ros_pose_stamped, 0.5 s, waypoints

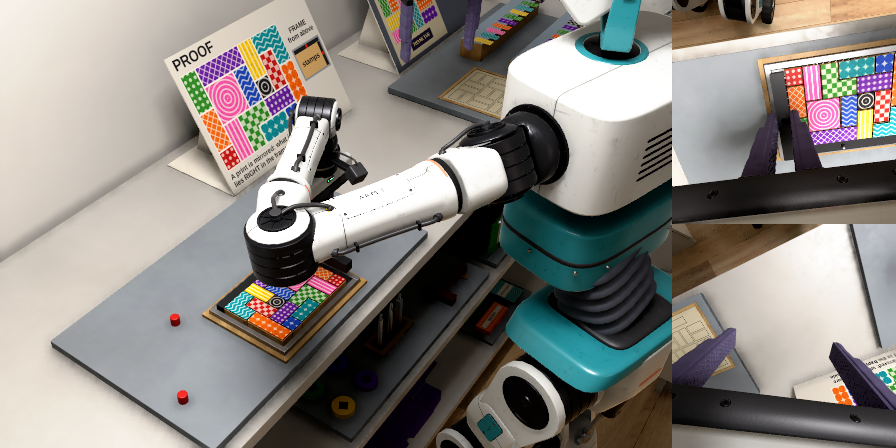R 498 -82 263, 1 1 -100, 26 97 1, 128. L 333 331 84, 0 0 -100, -29 96 0, 17. Base. Camera -518 945 992, 61 -47 -63, -61 -79 0
right_pose: {position: {x: 0.4980, y: -0.0823, z: 0.2629}, orientation: {x: 0.131, y: 0.991, z: 0.004, w: 0.006}}
right_gripper: {position: 0.1280}
left_pose: {position: {x: 0.3330, y: 0.3312, z: 0.0841}, orientation: {x: 0.147, y: -0.989, z: -0.002, w: 0.001}}
left_gripper: {position: 0.0169}
base: {forward: 0.0000, left: 0.0000, turn_left: 0.000}

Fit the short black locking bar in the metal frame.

left_pose: {position: {x: 0.3333, y: 0.3319, z: 0.0694}, orientation: {x: 0.147, y: -0.989, z: 0.001, w: -0.002}}
left_gripper: {position: 0.0080}
